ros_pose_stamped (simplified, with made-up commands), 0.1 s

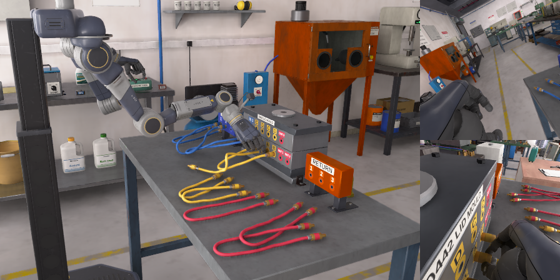R 664 -297 931, 51 -4 -86, -9 -100 0, 2, tips 14 36 123, 15 62 127, 6 45 62, -10 43 56, -22 42 51. L 395 452 1105, 37 -20 -91, -93 -17 -34, 19, tips 15 -23 124, 15 -71 125, 6 -43 74, -10 -40 66, -21 -39 60. Base. Camera -115 -1567 1445, 39 87 -31, 91 -41 0
right_pose: {position: {x: 0.6639, y: -0.2971, z: 0.9308}, orientation: {x: 0.963, y: -0.044, z: 0.266, w: 0.010}}
right_gripper: {position: 0.0023}
right_thumb: {thumb_x: 0.0138, thumb_y: 0.0362, thumb_z: 0.1231}
right_index: {index_x: 0.0153, index_y: 0.0620, index_z: 0.1266}
right_middle: {middle_x: 0.0063, middle_y: 0.0449, middle_z: 0.0623}
right_ring: {ring_x: -0.0100, ring_y: 0.0430, ring_z: 0.0557}
right_little: {little_x: -0.0218, little_y: 0.0419, little_z: 0.0509}
left_pose: {position: {x: 0.3954, y: 0.4522, z: 1.1055}, orientation: {x: -0.735, y: 0.643, z: -0.208, w: 0.049}}
left_gripper: {position: 0.0193}
left_thumb: {thumb_x: 0.0147, thumb_y: -0.0231, thumb_z: 0.1240}
left_index: {index_x: 0.0150, index_y: -0.0715, index_z: 0.1253}
left_middle: {middle_x: 0.0062, middle_y: -0.0433, middle_z: 0.0740}
left_ring: {ring_x: -0.0097, ring_y: -0.0399, ring_z: 0.0660}
left_little: {little_x: -0.0210, little_y: -0.0387, little_z: 0.0599}
base: {forward: 0.0000, left: 0.0000, turn_left: 0.000}

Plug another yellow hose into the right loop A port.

right_pose: {position: {x: 0.6629, y: -0.2966, z: 0.9302}, orientation: {x: 0.963, y: -0.044, z: 0.265, w: 0.010}}
right_gripper: {position: 0.0014}
right_thumb: {thumb_x: 0.0138, thumb_y: 0.0346, thumb_z: 0.1231}
right_index: {index_x: 0.0148, index_y: 0.0626, index_z: 0.1266}
right_middle: {middle_x: 0.0063, middle_y: 0.0450, middle_z: 0.0620}
right_ring: {ring_x: -0.0101, ring_y: 0.0433, ring_z: 0.0555}
right_little: {little_x: -0.0213, little_y: 0.0415, little_z: 0.0513}
left_pose: {position: {x: 0.3950, y: 0.4523, z: 1.1056}, orientation: {x: -0.735, y: 0.643, z: -0.208, w: 0.049}}
left_gripper: {position: 0.0194}
left_thumb: {thumb_x: 0.0148, thumb_y: -0.0230, thumb_z: 0.1241}
left_index: {index_x: 0.0149, index_y: -0.0715, index_z: 0.1252}
left_middle: {middle_x: 0.0061, middle_y: -0.0435, middle_z: 0.0737}
left_ring: {ring_x: -0.0098, ring_y: -0.0399, ring_z: 0.0659}
left_little: {little_x: -0.0207, little_y: -0.0386, little_z: 0.0599}
